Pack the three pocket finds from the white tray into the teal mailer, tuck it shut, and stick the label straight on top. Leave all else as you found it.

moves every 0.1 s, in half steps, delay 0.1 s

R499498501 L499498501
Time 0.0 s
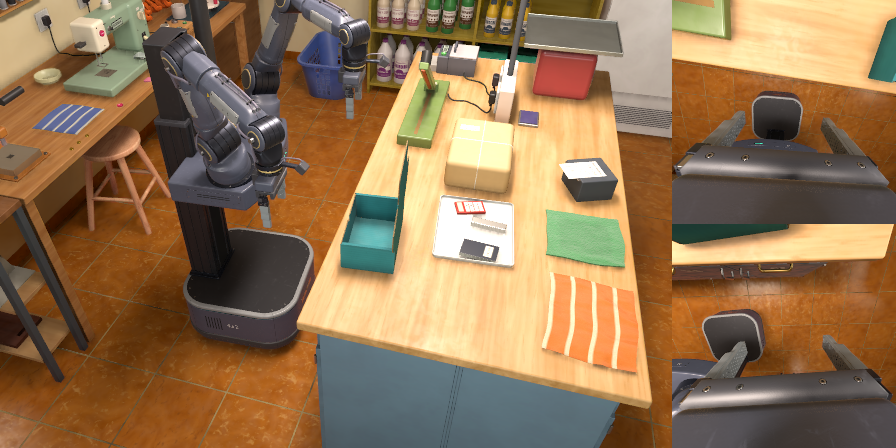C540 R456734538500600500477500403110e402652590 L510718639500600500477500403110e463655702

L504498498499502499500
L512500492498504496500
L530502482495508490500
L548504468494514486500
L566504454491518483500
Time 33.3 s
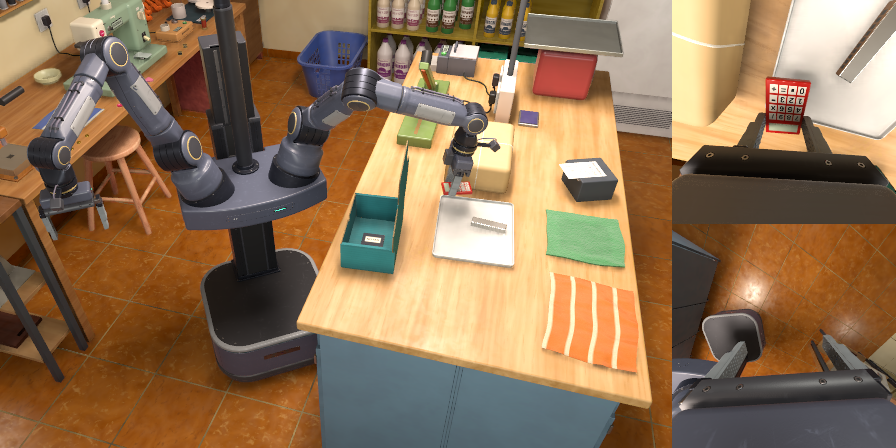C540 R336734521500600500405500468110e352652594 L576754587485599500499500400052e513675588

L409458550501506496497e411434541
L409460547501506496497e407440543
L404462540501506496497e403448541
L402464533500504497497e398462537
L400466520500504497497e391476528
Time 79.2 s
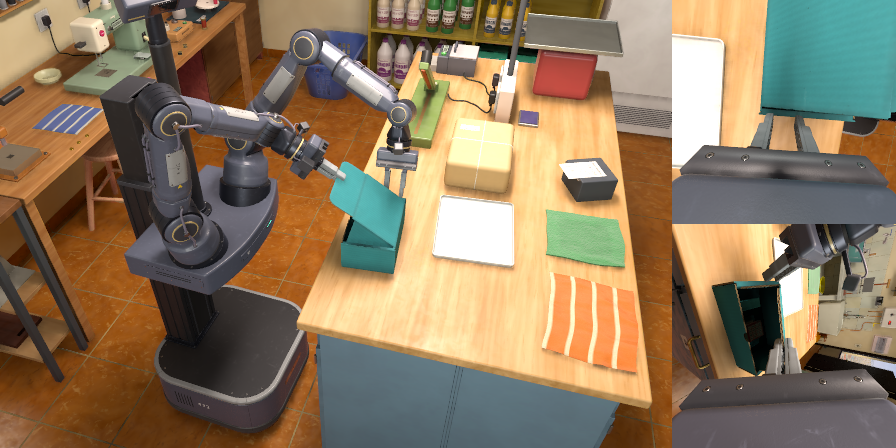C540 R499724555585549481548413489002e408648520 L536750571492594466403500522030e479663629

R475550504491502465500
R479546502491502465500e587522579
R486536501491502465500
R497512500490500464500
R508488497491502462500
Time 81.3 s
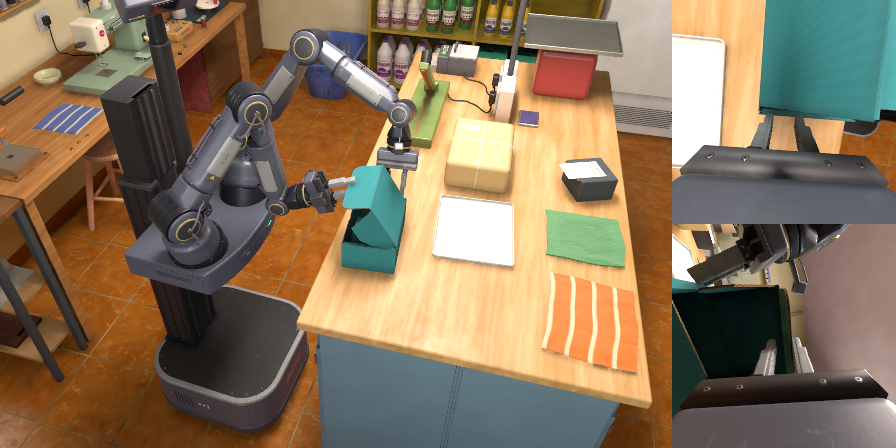C540 R510725552591464480465407508023e444669559 L536750571492594466402500522030e479663629

R504532498502502510500e500514527
R507538498504500517500e498506514
R511542497507500525500e495494493
R515538495507500531500
R514526496507500531500
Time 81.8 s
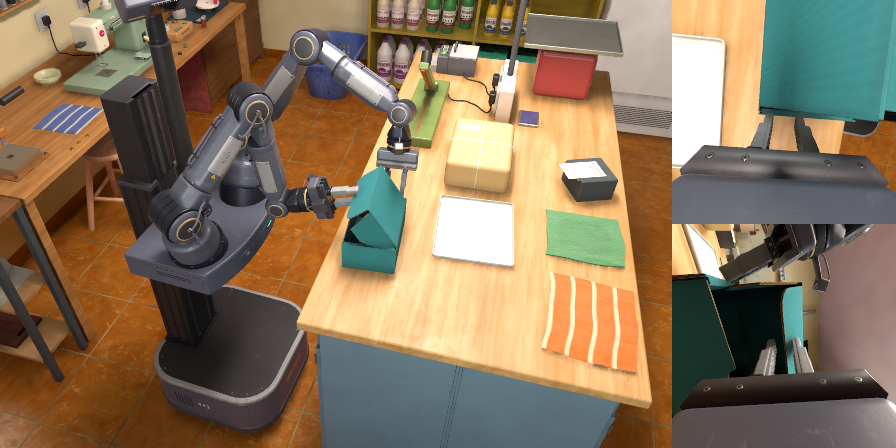C540 R512733552595477478478403505023e444670562 L536750571492594466402500522030e479663628

R511518497507500528500
R507512498505500521500
R501508499504500514500
R494500500502500513500
R482492502502500513500
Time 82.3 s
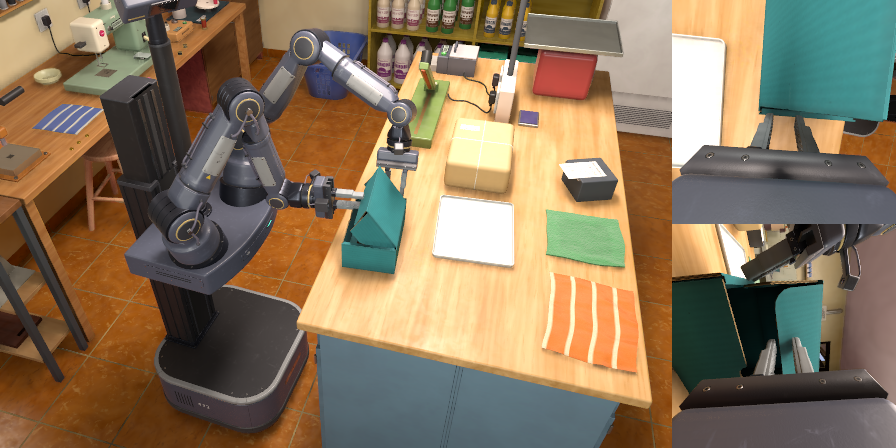C540 R514737551597496478496400501023e440664555 L536750571492594466402500522030e479663629

R464480507504500517500
R447474511505500521500
R433474515506500527500
R427478515507500531540
R444476511507500534540
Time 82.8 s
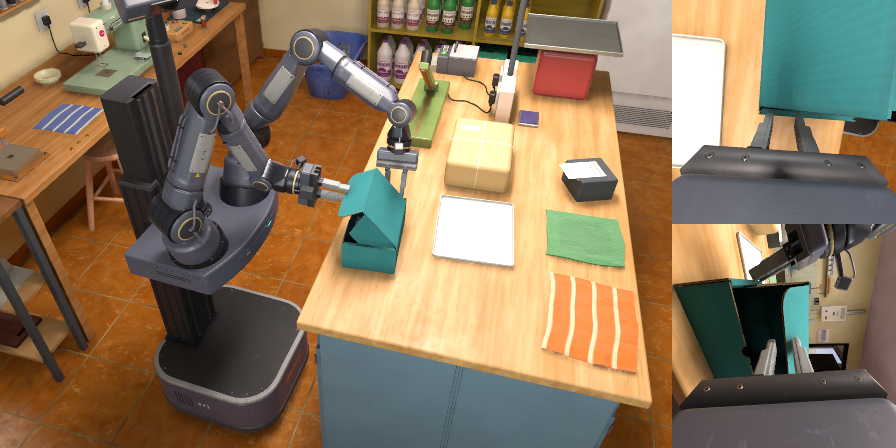C540 R502733554596515478515401497023e425654546 L536750571492594466402500522030e479663629

R466472504509500535540
R492466500509500538540
R504462498509500538540
R514460496509500538534
R517462496509500538500
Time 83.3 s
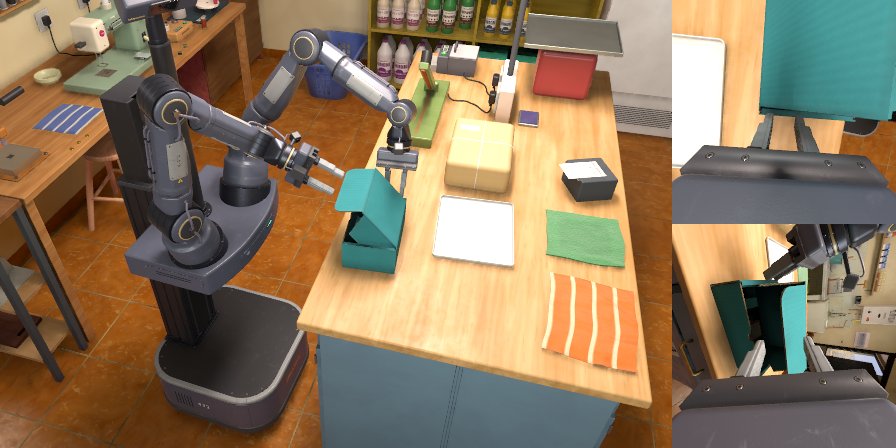C540 R497725555586546480545411490062e405647526 L536750571492594466402500522030e479663629

R521462495509500538500
R522464496507500536500
R525468493507500536500
R525472493509500538500
R528474493508500539500
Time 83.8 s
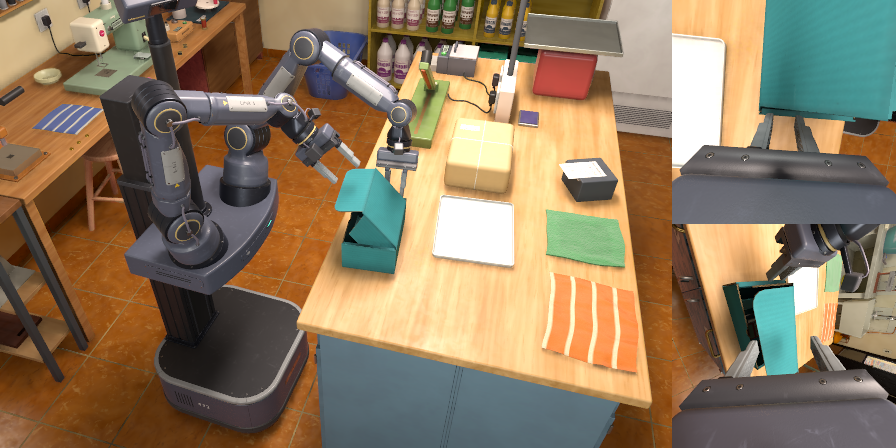C540 R504716553567573484571432483075e404648519 L536750571492594466402500522030e479663629

R529478494509498538500
R534484493509498538500
R535488491507500536500
R536496493507500536500
R534500493507500531500
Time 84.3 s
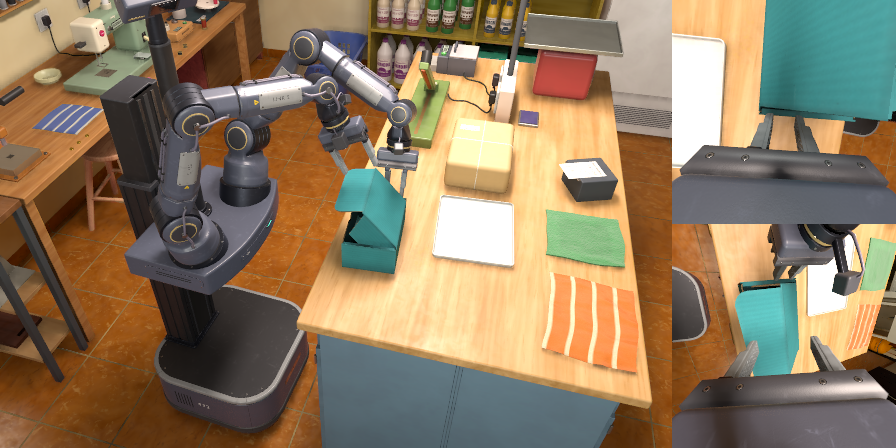C540 R513711552538592491590461480075e418650521 L536750571492594466402500522030e479663629

R524504492507500522500
R514502496504500514500
R504502498
R500500500
R499498499500500500500
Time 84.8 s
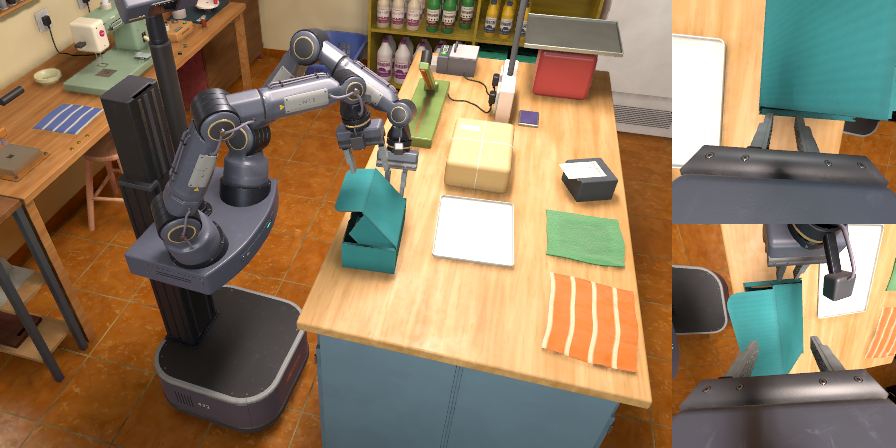C540 R517712551524597494595476479075e431655524 L536750571492594466402500522030e479663629

R499498499
hold
hold
hold
R497504500502500504500
R494512500502500510500
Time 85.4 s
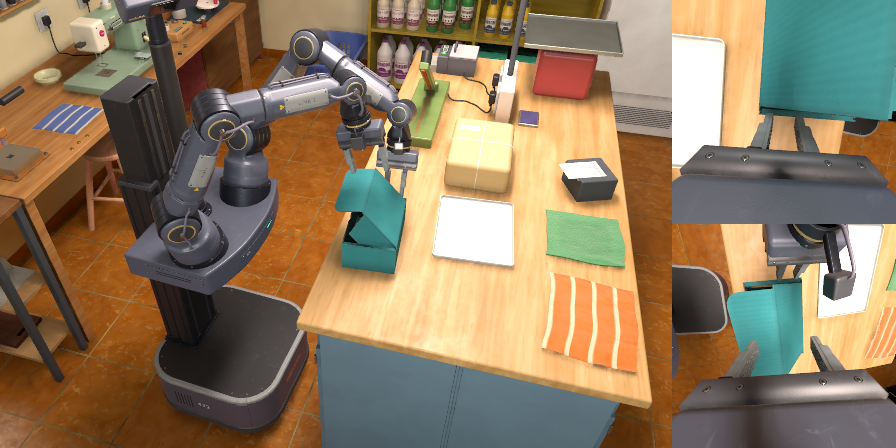C540 R518712550523597494595476479075e431655524 L536750571492594466402500522030e479663629

R492526500504500520500
R489536501507500528500
R486542501509500535500
R487544499509500535500
R489546501507500531500
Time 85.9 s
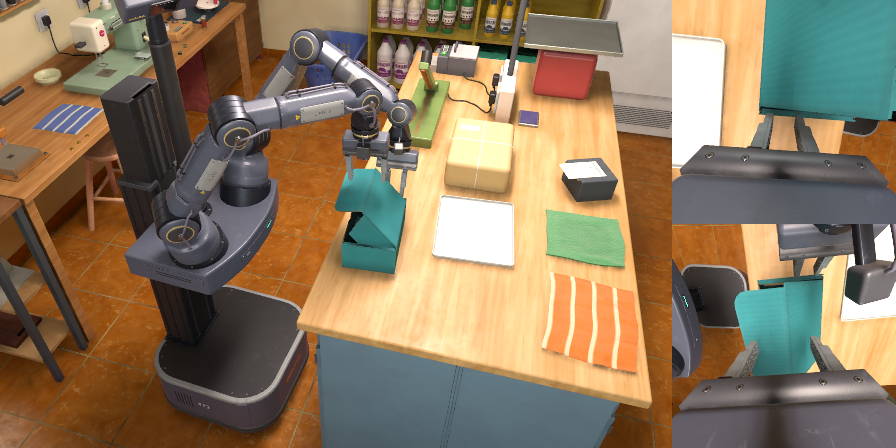C540 R515720551501600499598499478075e439660525 L536750571492594466402500522030e479663629

R492548500505500524500e539528508
R499548499502500507500
R506546497497500489492
R506538497494500473500
R506528497493500466486
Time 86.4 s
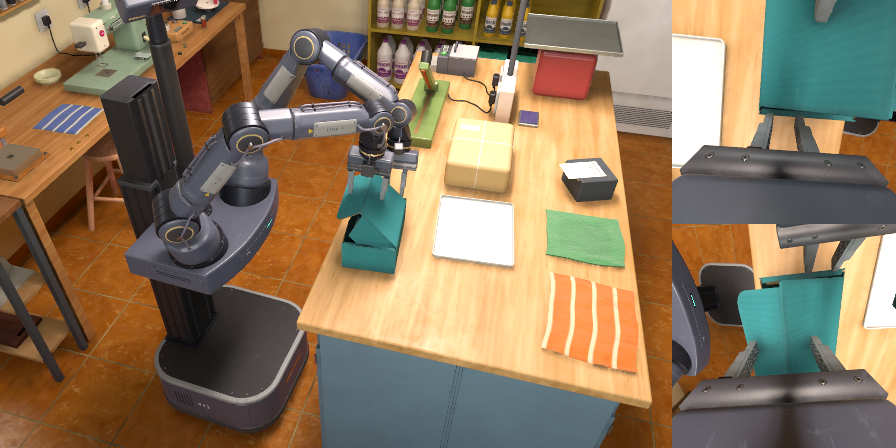C540 R516733550497600501597504478075e444663525 L536750571492594466402500522030e479663629

R508520497491500465500
R511518497491500468500
R508512497494500473500
R506506497496500483500
hold
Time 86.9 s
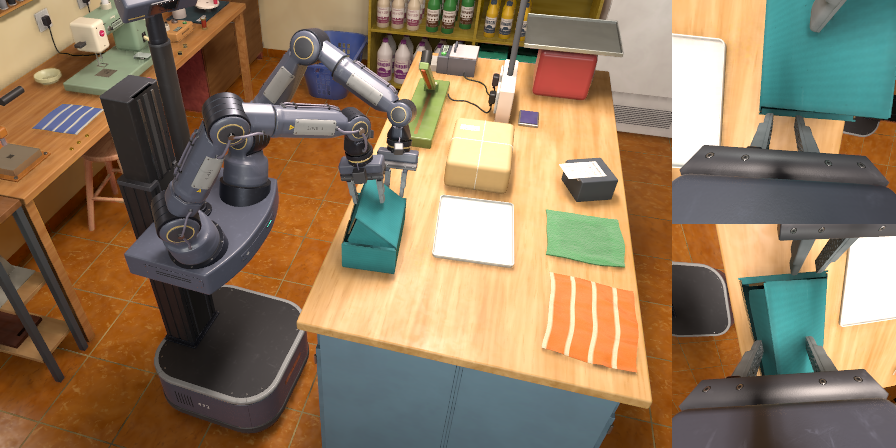C540 R517737550520598496596480478062e436658525 L536750571492594466402500522030e479663629

R501502499500500497500
R500500500
R500500500500500497495
hold
R500500500500500500500
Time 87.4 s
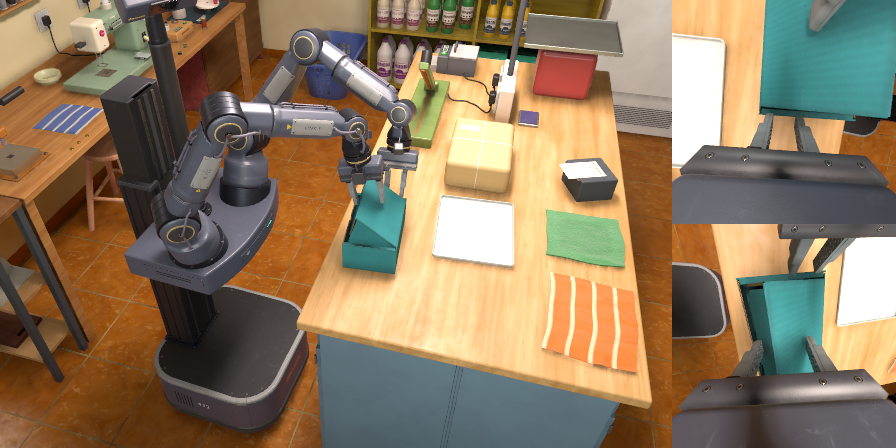C540 R518737550522597495595477479061e435657524 L536750571493594466402500522030e479663629

hold
hold
hold
R499502501500500497500
R497506500498500493500
R496514502496500486500
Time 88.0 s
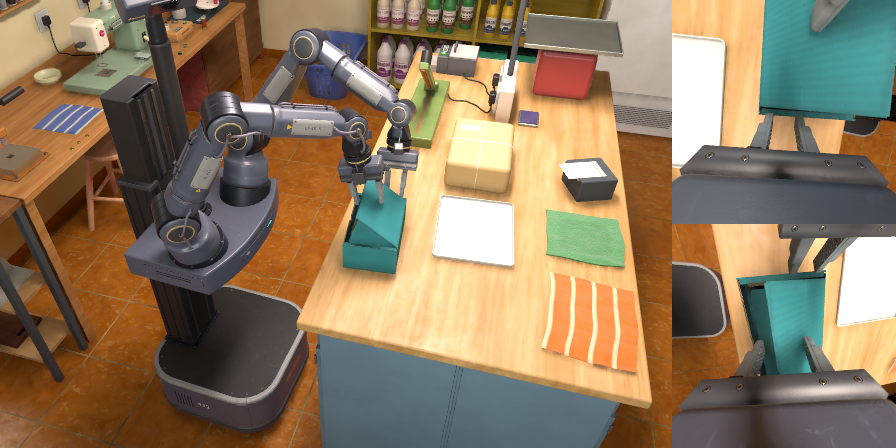C540 R518737550522597495595477479057e435657524 L536750571493594466402500522030e479663629

R494522500495500476500
R493520502495500476500
R493514502496500480500
R496508502
R499504501500500494500
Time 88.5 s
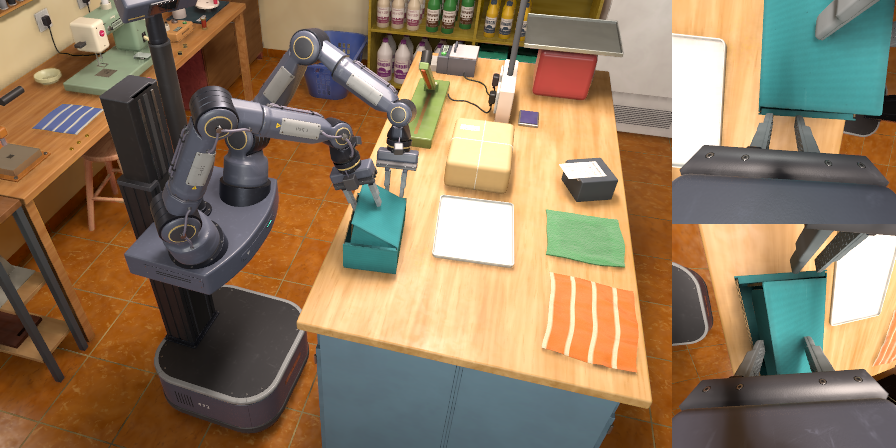C540 R516742550537593492590462480057e430654526 L536750571493594466402500522030e479663629

hold
hold
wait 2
R497500500500502503528
R493500502500500508500
R489500501504500517500
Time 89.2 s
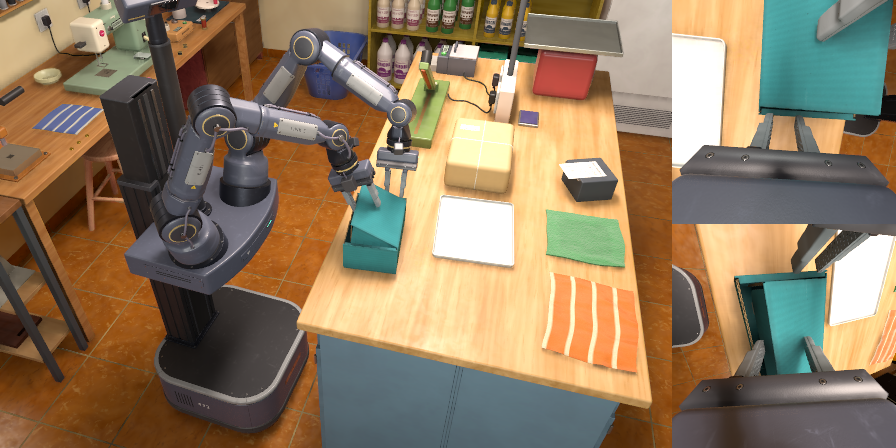C540 R516742550538592491590461480057e429654526 L536750571493594466402500522030e479663629

R485500502507500525500
R479502502507498531500
R476504505507498531500
R475516504505498524500
R473530506505500518500
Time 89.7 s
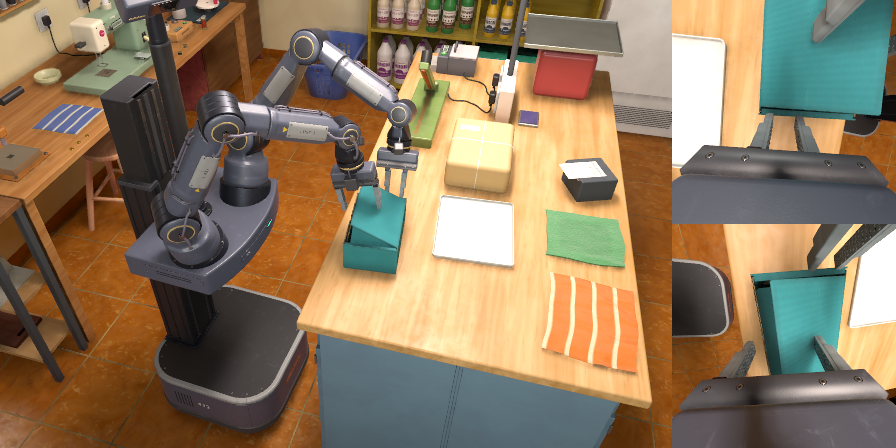C540 R512743551516599496596483480085e435657524 L536750571493594466402500522030e479663629

R480534504
R487532502500500506500
R492524500
R494520500
R494512500
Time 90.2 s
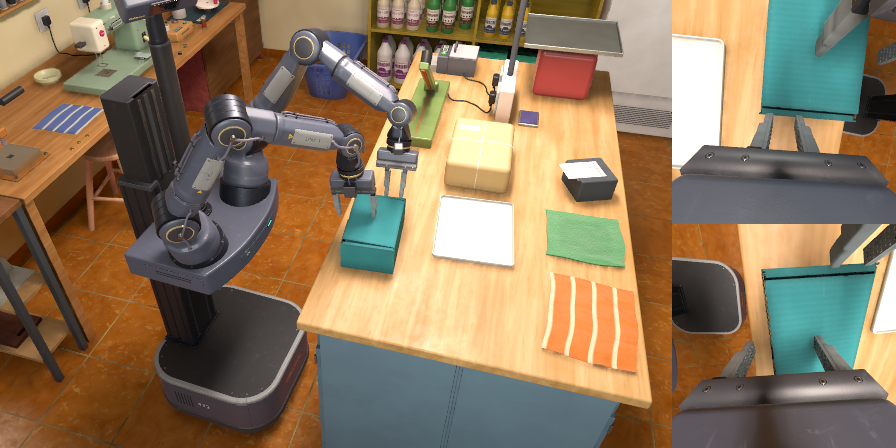C540 R509749551511599498597489480085e437659524 L536750571492594466403500522030e479663629

hold
hold
R496494499500500503460 L499490501501498499510
R496482499500500503460 L503476506501496499500
R497460500500500500460 L515456519503492494500
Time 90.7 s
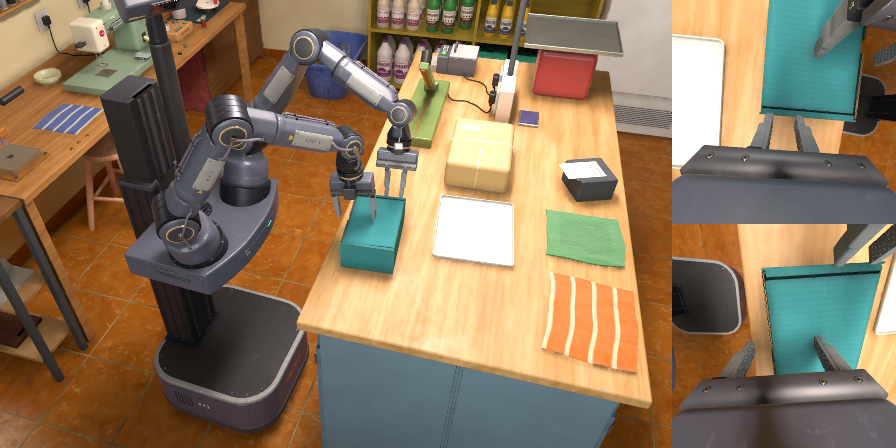C540 R509750551510599497597489480085e438659524 L536749572492594466402500522030e479663629

R496444496 L530446538508488488500
R488446478 L548458566512482481500e475484507
R482460460500500500460 L564478585513478477500
R482478460500500500460 L570492593513478474500
R489486474500500500460 L571490597513478474500
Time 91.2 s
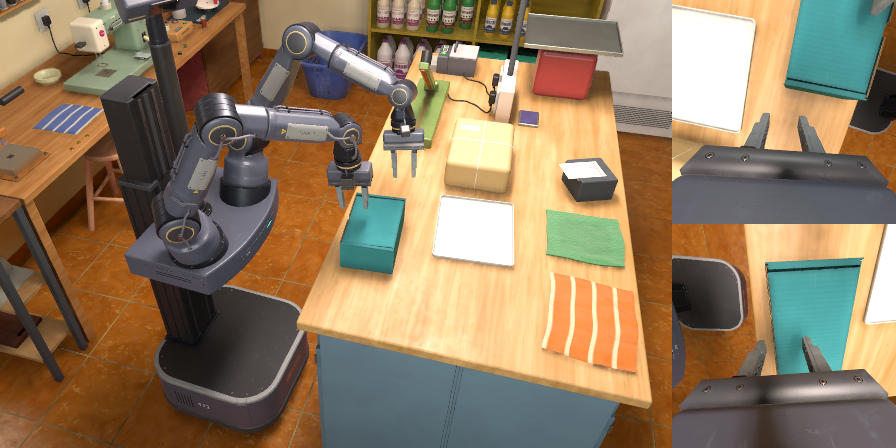C540 R507740547510599498597489480045e432656521 L546740584507596473401511510040e473659631

R494494489500500500470 L565488592512478475500
L559488584512480478500
L544490562510484483500
L527494538508490488500
L512496516
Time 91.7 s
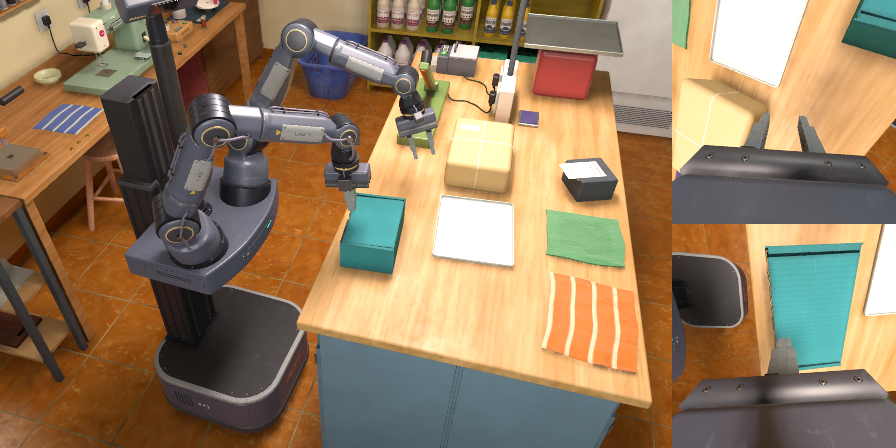C540 R506738544510599498597489480000e430655519 L562738605530594485405529495040e472659634

hold
hold
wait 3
L496498499
hold
L496498499
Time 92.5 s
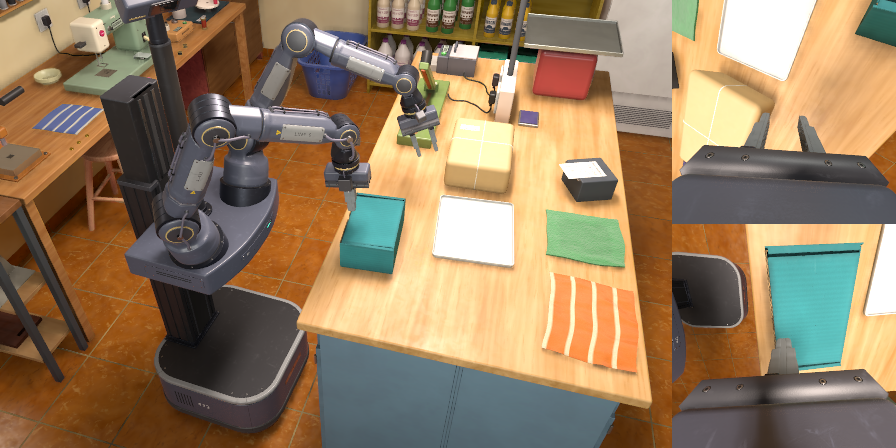C540 R506738544510599498597489480000e430655519 L564738608532594488405532494040e472659634

hold
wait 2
B501505492
B503513479
B505524462
B507532449
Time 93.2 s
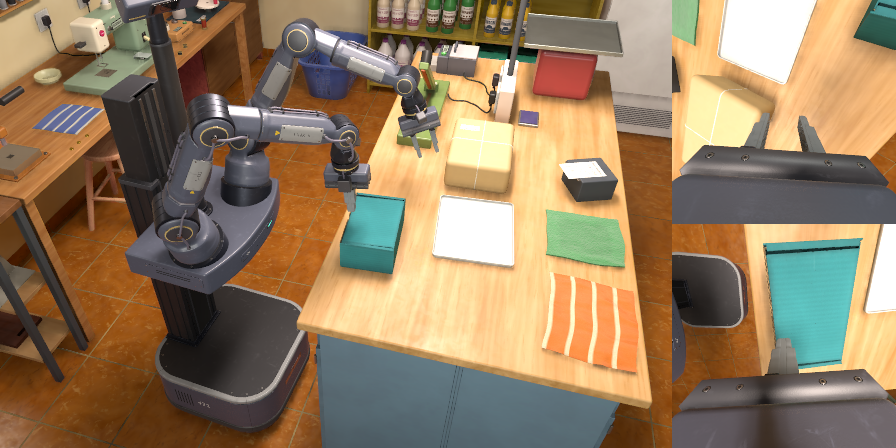C540 R506738543510599498597489477000e429656520 L565737605532594487405532496040e474659634

R499498501 B509540436
B510543430
B511546425
B511546424
B510544428
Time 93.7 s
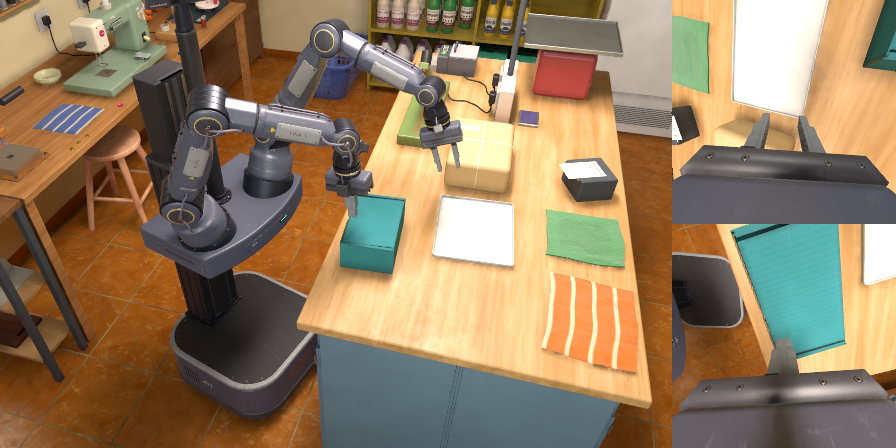C540 R506738536509599495589489457000e427656530 L578738584528594480407532517040e496659632

B509540434
L496498499499500499500 B508535444
L497498500 B506525459
B504516474
hold
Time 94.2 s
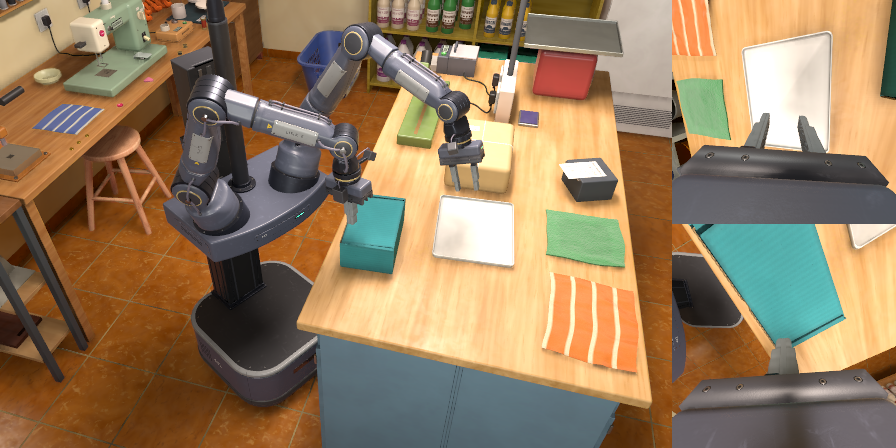C540 R506738530508599493578490438000e426655541 L585738561523594474413532537040e515659626

hold
hold
hold
hold
hold
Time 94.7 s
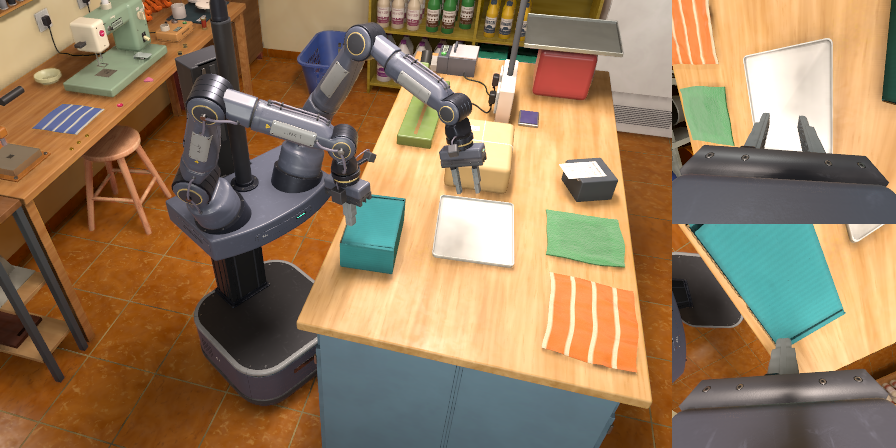C540 R505738529508599493577489437000e426655542 L585738558523594474413532538040e517659625

hold
L509498505500498497500
L523500513500494492500
L549504526499490486500
L571504535499486480500
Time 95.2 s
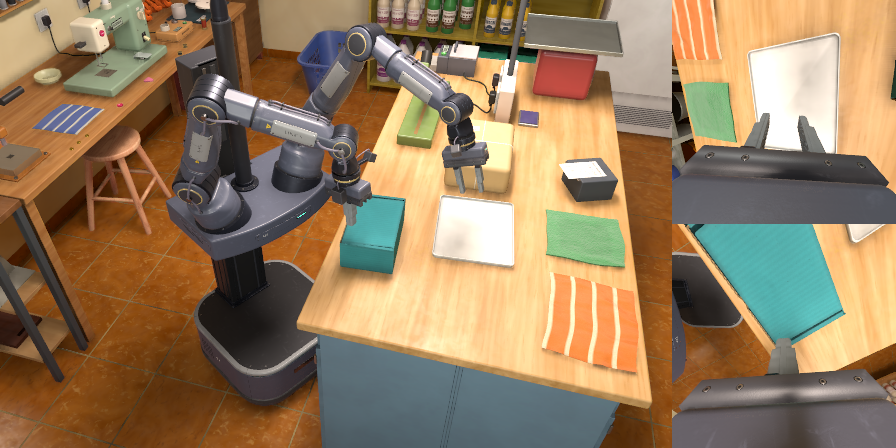C540 R505738529508599493577489437000e426655542 L591738561529592474414537535040e517659625

L590504544499482475500
L597502548500478470500
L603502553500478470500
L603502550500478470500
L603500550500478470500
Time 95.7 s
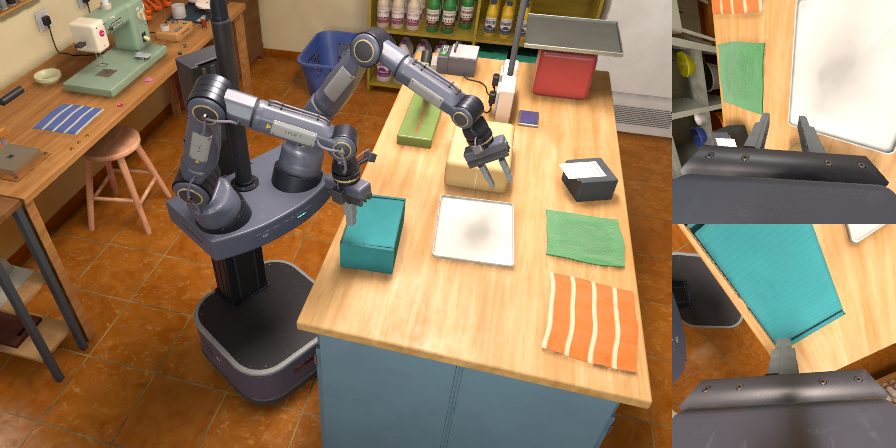C540 R505738529508599493577489437000e426655542 L613739572551584480419554522040e520661623

L603500550500478470500
L602498552499478469500
L599498552499478469500
L600500553499478469500
L597504553500478470500
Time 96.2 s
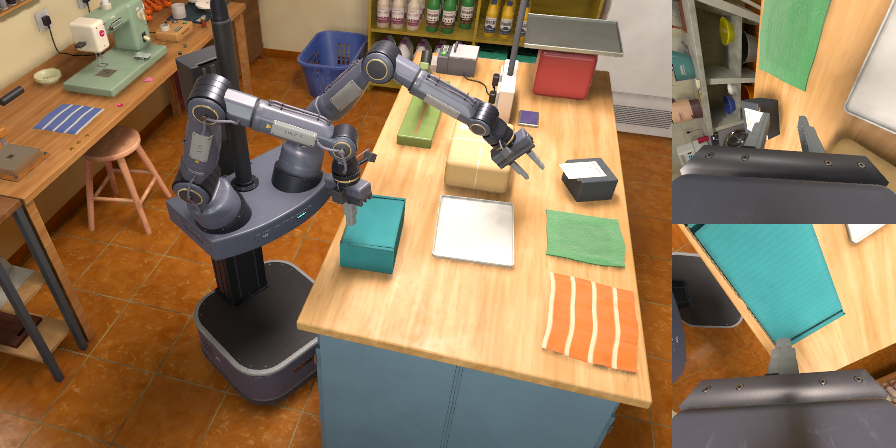C540 R505738529508599493577489437000e426655542 L640740585573568492433574507040e527669615

L589510551500480470500
L577512546500482473500
L555510534501486482500
L532504521499492489500
L513500512500496494500
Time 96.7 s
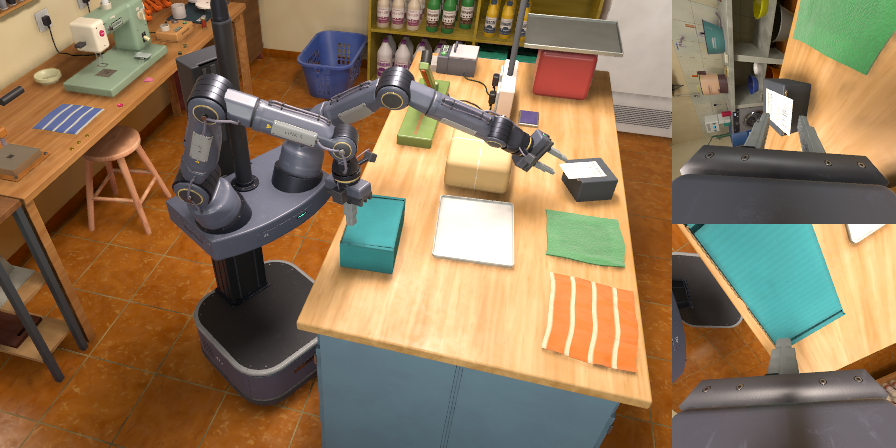C540 R505738529508599493577489437000e426655542 L660743596586551504449586498040e537684604

L502498504500498497500
hold
hold
hold
L505508507500498500500
L511516515500496500500
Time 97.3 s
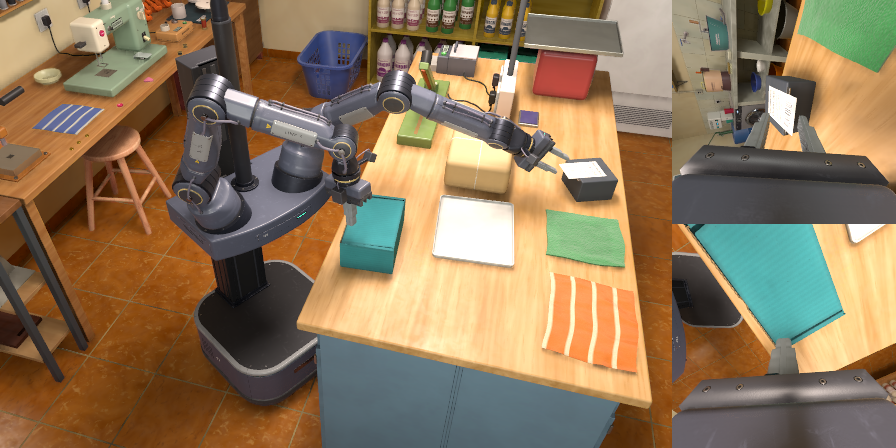C540 R505738529508599493577489437000e426655542 L660743597586550505450587497040e537685603

L522522520500496500500
L531520520499496499500
L533514514
L526506504
L514498502
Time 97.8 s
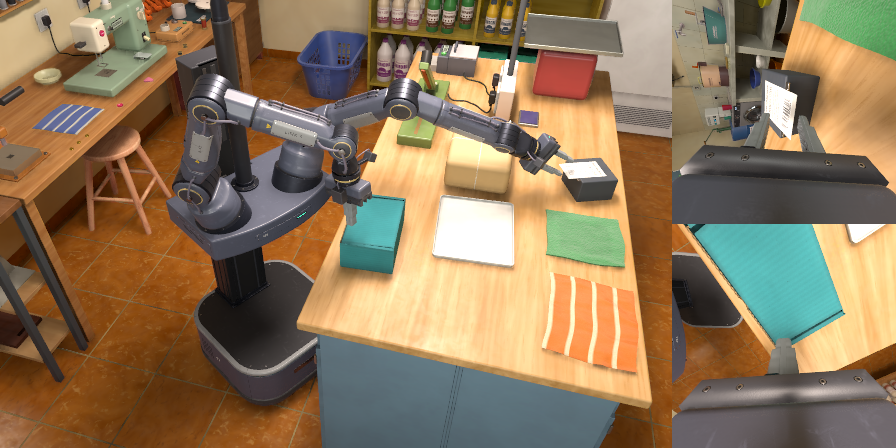C540 R505738529508599493577489437000e426655542 L667748601586550507450587495040e543692605

hold
hold
L496496499500500500492
hold
hold
hold
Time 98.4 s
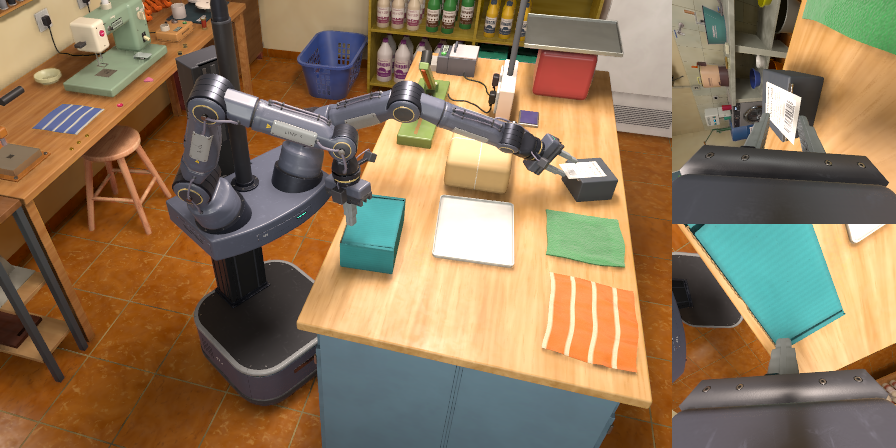C540 R505738529508599493577489437000e426655542 L669748601586550507450587495040e544694607

L497496500501500499492
hold
L497498500500500500492
hold
L499498501500500500492
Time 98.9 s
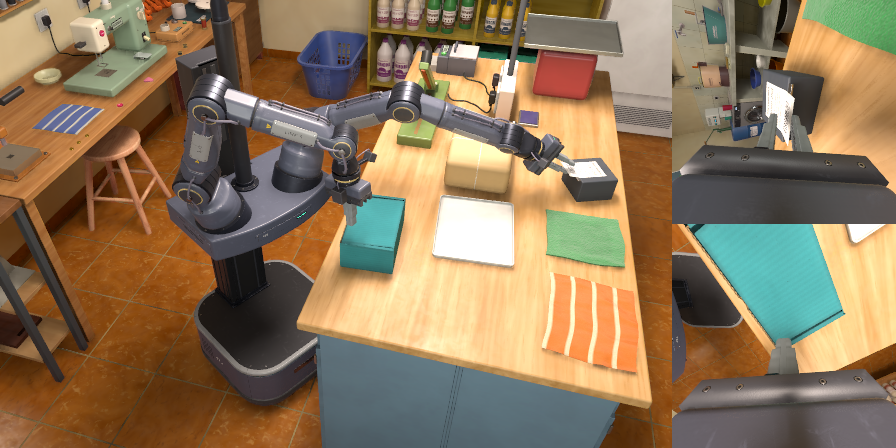C540 R505738529508599493577489437000e426655542 L669749601586550507450587495019e544694606

L497496500
L497498500500500500496
hold
L497498500500500500497
hold
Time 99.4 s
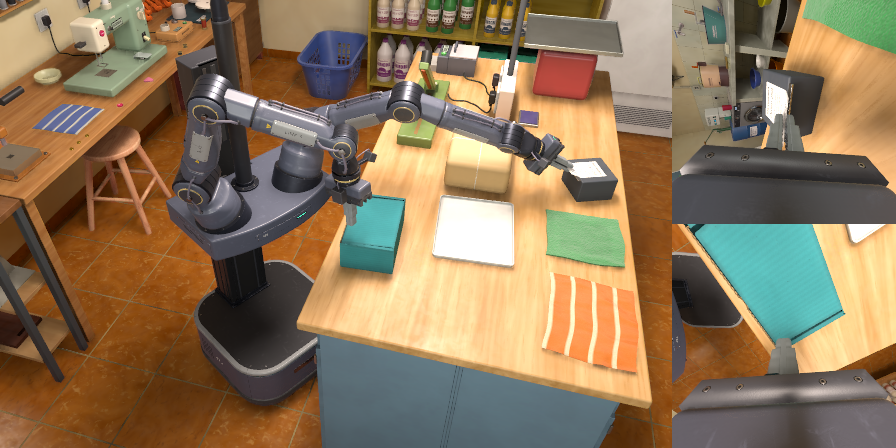C540 R505738529508599493577489437000e426655542 L669749601586550507450587495000e544695607

hold
hold
hold
Le505498513
Le507496522
Le508496526
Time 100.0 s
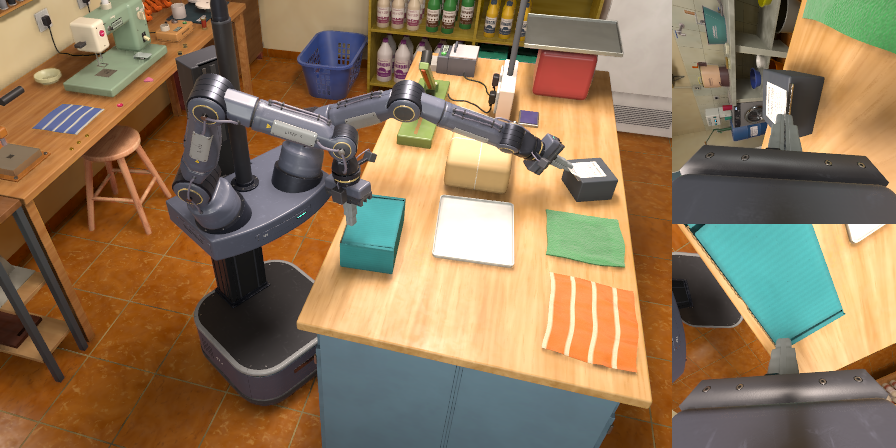C540 R505738529508599493577489437000e426655542 L669748601586550507450587496000e545694607

Le507496528
Le510498531
Le506498529
L496496502e510500531
R504498498500496500500 L497488500e508500526
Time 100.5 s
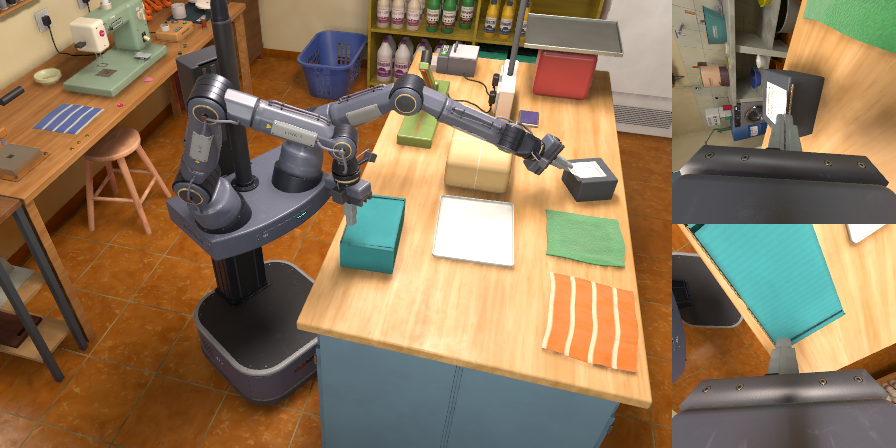C540 R505738529508599493577490437000e426655542 L669748601586550508450587496000e547693616

R513498498501492501500 L499474501
R529498494502482504500 L501458501
R545498492503472506500 L503450503
R559500491503466506500 L508442500
R560500490505464507500 L513436501
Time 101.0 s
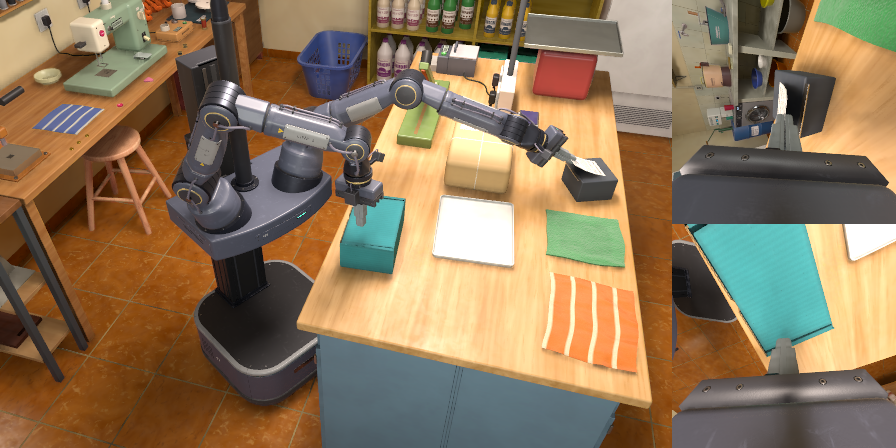C540 R513738528506600496586493449000e432659540 L670741601586550508450586496000e547691619

R560498490505464507500 L501436499
R558498490503466506500 L483442492500502497500
R545498492502474504500 L447456479500504494500
R527500494500484503500 L415476469500506494500
R510498498501492501500 L394492465500506494500
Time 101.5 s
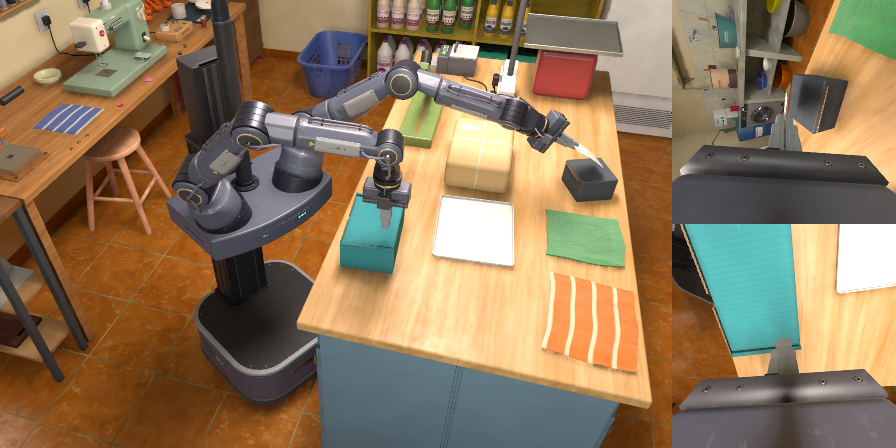C540 R527738525500600500597500474000e448670537 L666728598587548506452588496000e543685621

R503498500 L385498466500506494500
L386502464500506494500
L388504466500506494500e417450457
L386504464498506493500e422456470
L389504467498506493500
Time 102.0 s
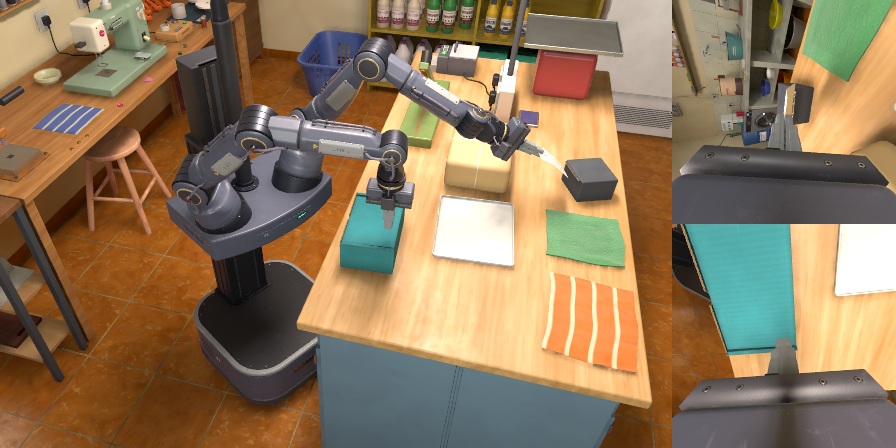C540 R528738525500600500597500477000e451672537 L638728589590544500456590499000e521665612

L388504463500506494500
L388504463501506493500
L389502461501506493500
L389502461500506494500
L391502463500506494500
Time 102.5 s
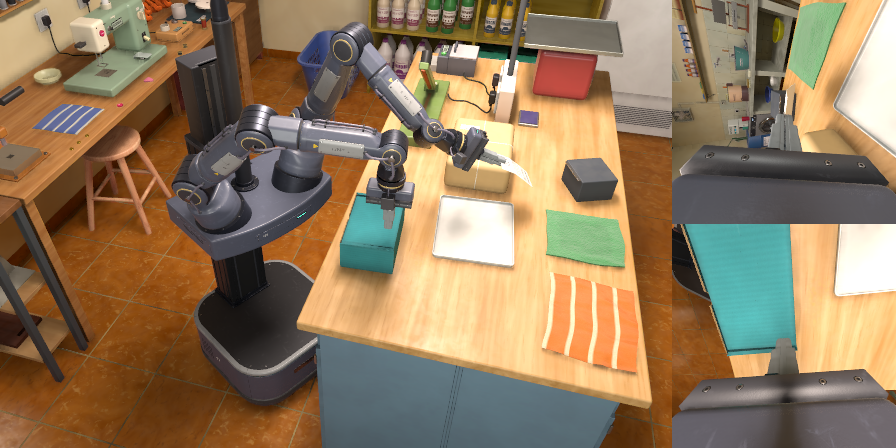C540 R528738525500600500597500477000e451672537 L610729580592539495461592501000e507656615

L391502463501506493500
L389502461500506492500e462488500
L391500463498504493500e463490493
L386500462500504494500
L388500463501506493500
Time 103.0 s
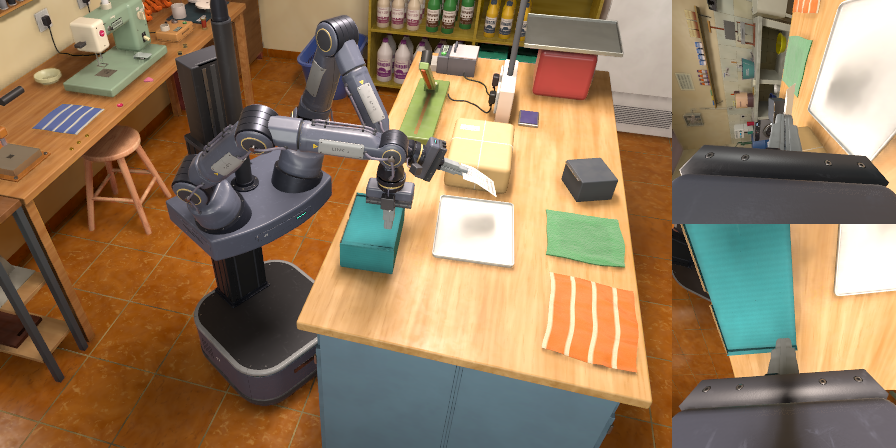C540 R528738525500600500597500477000e451672537 L579730570594533490467594502000e495651619

L388502463501506493500
L391502463500506494500
L388500463500506494500
L388500463500506494500e439502466
L388502463498506493500
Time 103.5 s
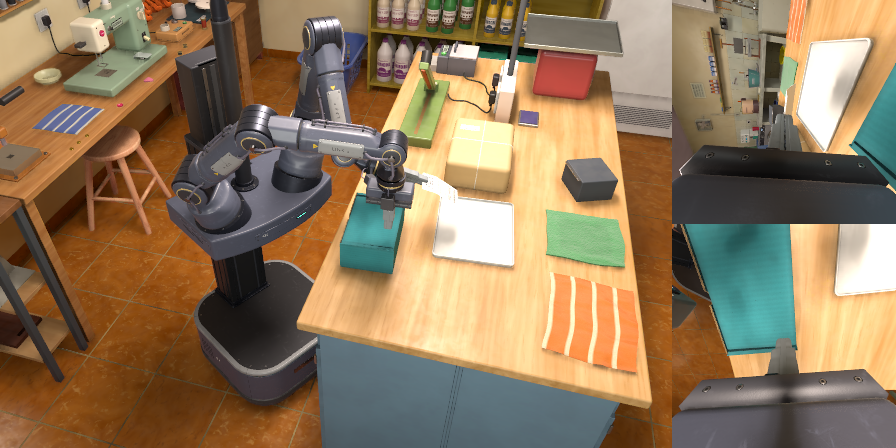C540 R528738525500600500597500476000e451672537 L554731562595529485471596503000e488650615

L388500463498506493500
L389502464500506494500
L391502466500506494500
L394502465500506494500
L404500469500504494500
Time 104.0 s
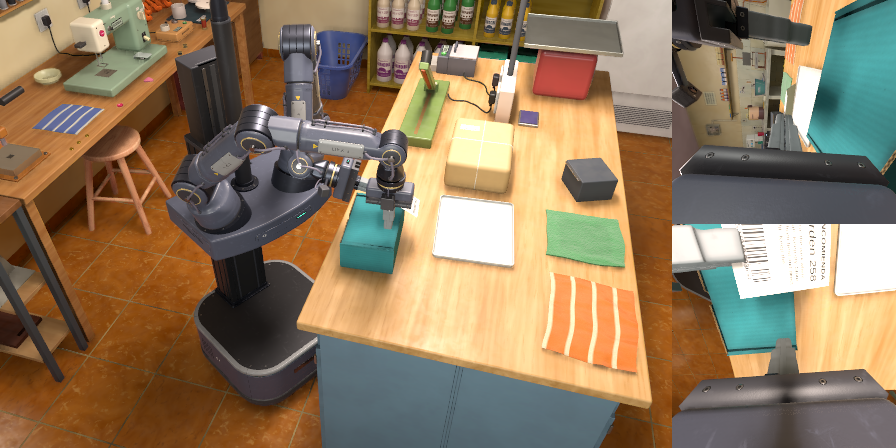C540 R528738525500600500597500477000e451672537 L525731552595523479477597504000e472652607

L429500476501504496500
L451500485
L476500494
L490500499499500499500
hold
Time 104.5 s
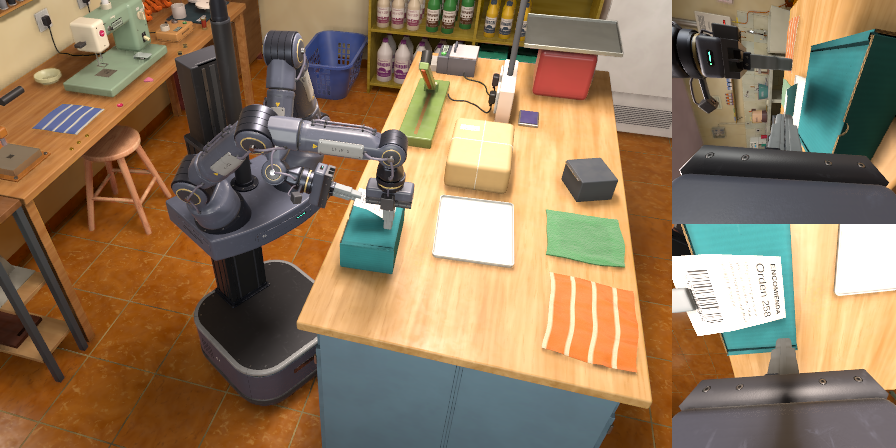C540 R528738525500600500597500477000e451672537 L512732548595521477480598505000e463654604

L500498500
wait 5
L500498503
hold
hold
hold
